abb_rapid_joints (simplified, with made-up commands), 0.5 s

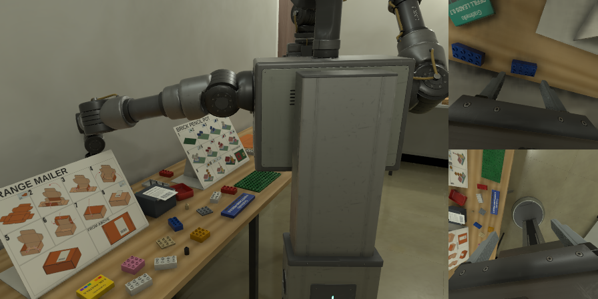R joints 142 4 -90 115 -65 48 -147, 318 6 485, 0 0 -100, 0 -100 0, 110. L joints 18 79 -29 60 -68 -9 128, 337 783 75, 7 14 -99, -90 43 0, 72. Torso joints 764. Base. Camera -822 207 633, 95 6 -32, 5 -100 -3
T_ROB_R: MoveAbsJ [142.5,3.6,-90.3,114.8,-64.5,47.5,-147.5], v10, fine, tool0;
T_ROB_R: g_MoveTo 110.0;
T_ROB_L: MoveAbsJ [17.8,79.5,-28.9,60.4,-68.4,-9.1,127.8], v10, fine, tool0;
T_ROB_L: g_MoveTo 72.0;
Set_torso [764.0];
Set_base [0.0,0.0,0.0];

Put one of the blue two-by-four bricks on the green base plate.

T_ROB_R: MoveAbsJ [142.5,3.5,-90.3,114.7,-64.5,47.5,-147.5], v10, fine, tool0;
T_ROB_L: MoveAbsJ [18.6,77.3,-29.4,57.4,-67.7,-10.2,127.5], v40, fine, tool0;
